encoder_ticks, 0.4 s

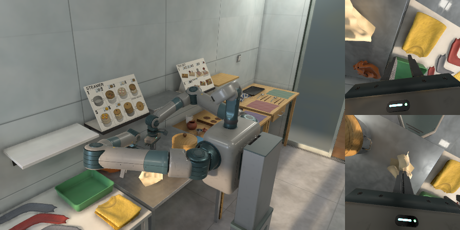R joints 100 15 -110 100 96 -72 67, 572 -9 176, 0 0 -100, -26 97 0, 2. L joints 95 42 -105 117 -106 82 -72, 589 223 177, 22 12 -97, -50 87 0, 40. Torso joints 763. Base. Camera -455 1052 1126, 58 -71 -40, -77 -64 1
3183,2222,801,3183,3145,1233,2811,2,3133,2521,853,3381,839,2981,1227,40,763,0,0,2048

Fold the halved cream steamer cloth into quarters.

3215,2229,832,3178,3180,1191,2734,0,3133,2521,853,3381,838,2981,1227,40,763,0,0,2048
